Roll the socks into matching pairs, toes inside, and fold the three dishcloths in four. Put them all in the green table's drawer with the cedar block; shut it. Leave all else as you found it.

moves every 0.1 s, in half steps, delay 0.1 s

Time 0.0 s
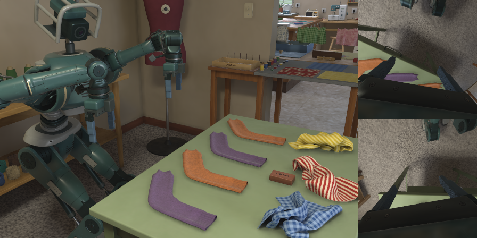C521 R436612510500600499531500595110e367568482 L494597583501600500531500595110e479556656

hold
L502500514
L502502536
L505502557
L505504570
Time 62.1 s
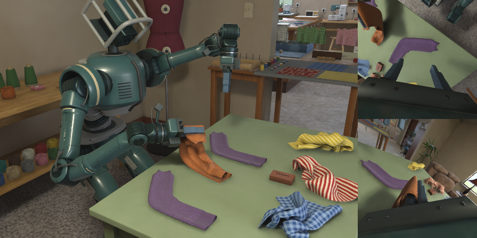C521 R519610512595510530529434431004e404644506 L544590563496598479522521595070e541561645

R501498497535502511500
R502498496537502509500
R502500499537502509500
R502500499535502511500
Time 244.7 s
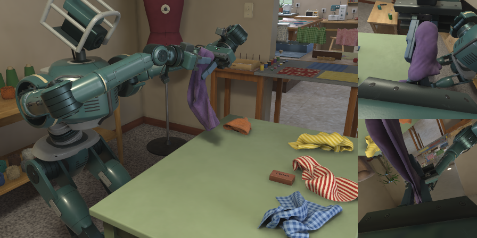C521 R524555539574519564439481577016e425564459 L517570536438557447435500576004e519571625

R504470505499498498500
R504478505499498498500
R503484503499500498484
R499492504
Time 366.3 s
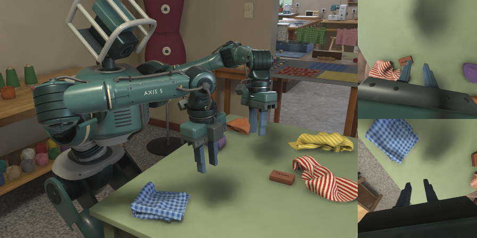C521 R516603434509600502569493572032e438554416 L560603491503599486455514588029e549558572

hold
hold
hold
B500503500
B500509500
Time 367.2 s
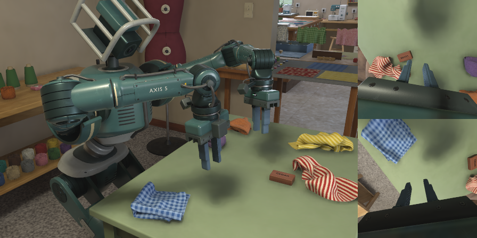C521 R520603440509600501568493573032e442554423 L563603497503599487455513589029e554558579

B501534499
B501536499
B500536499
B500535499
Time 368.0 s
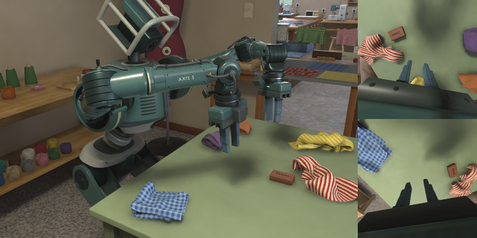C521 R535603463509600501569493572032e458554446 L579603519503599487456513589029e570558602

B500516500
B500509500
hold
hold
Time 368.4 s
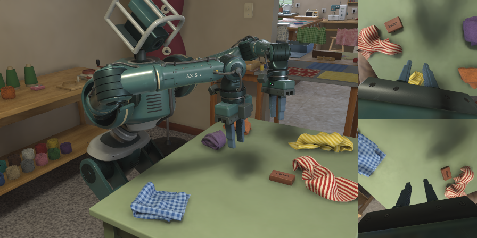C521 R539603468509600501569493572032e460553450 L583603524503599487456513589029e573558605

hold
hold
L503508491500486500500
L508514480503472501500
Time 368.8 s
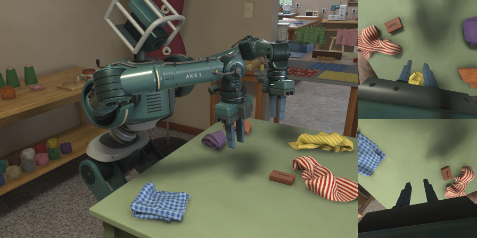C521 R538603467509600501569493572032e460554449 L582603524503599487455513588029e572558605

L513522472503466501500
L514524467503466501500
L516528463503464501500
L517528460503466501503
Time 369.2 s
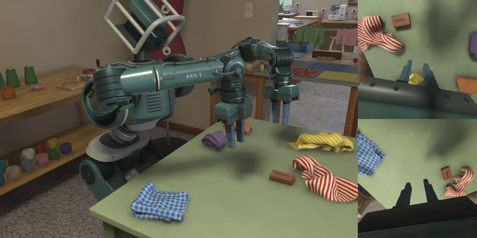C521 R538603468509600501569493572032e460553449 L585608518505599490435511575029e572559596

L516530458503466501500
L516530458503466501500
L515528461501466502500
L515528464501466502500
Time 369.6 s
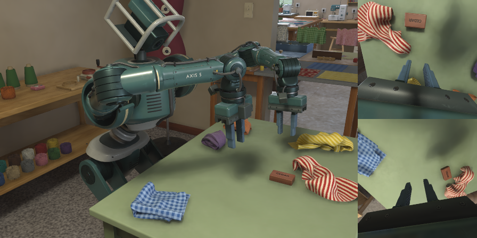C521 R538603467509600501569493572032e460553449 L589614509506600494418509556032e569562585

L513524470503466501500
L511520473503466501500
L508514480502466499500
L507510488502468499500
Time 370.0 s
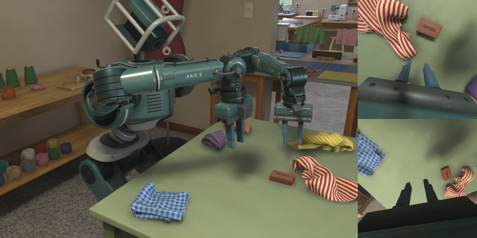C521 R538603467509600501569493572032e460553449 L591619503506600497406507534032e566565576

L503504493502480499500
hold
hold
L501500502500500500500
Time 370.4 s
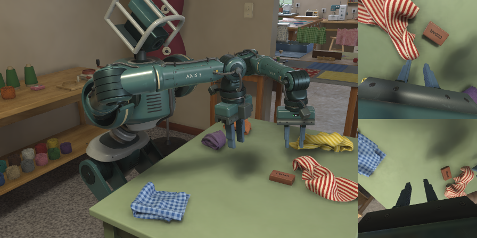C521 R538603467509600501569493572032e460553449 L592620502507600499403507523032e565566574

hold
hold
L502502503500514500500
L503506505500528500500
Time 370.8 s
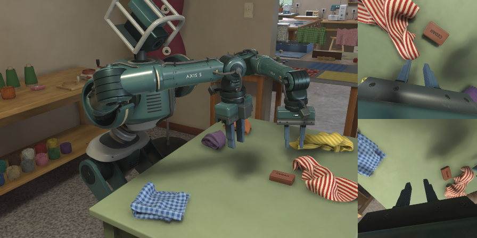C521 R538603467509600501569493572032e460554449 L592620502507600499403507524032e566566574

L504508507499536503500
L506508508501536502500
L508510512500536500500
L508510512500536500500
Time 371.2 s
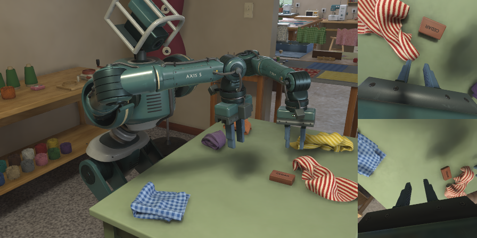C521 R538603467509600501569493572032e460554449 L593621503506600497412507547032e567567577

L508512512501536502500
L508512512501534502500
L508514512500534500500
L507512510500534500500
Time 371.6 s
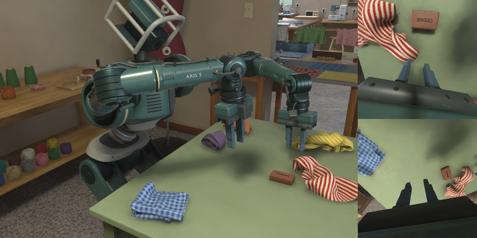C521 R538603467509600501569493572032e460554449 L595624506505600496427506568032e569569580

L507514510500536500500
L504516507499536503500
L503516505499536503500e503506505
L502516503500532500500
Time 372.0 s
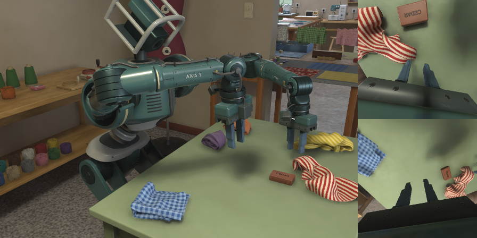C521 R538603468509600501569493572032e460554449 L596627508503600495448505585032e570571581

L501520502500520500500
L501524502
L502526499
L500526500
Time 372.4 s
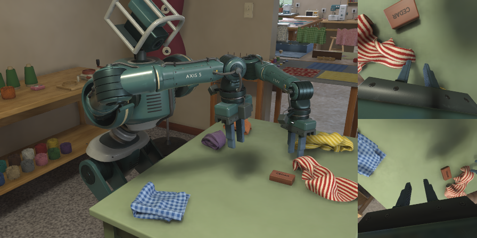C521 R538603467509600501569493572032e460554449 L596631508502600495458505591032e571573582

L500524500
L500522500
L500520500
L500518500
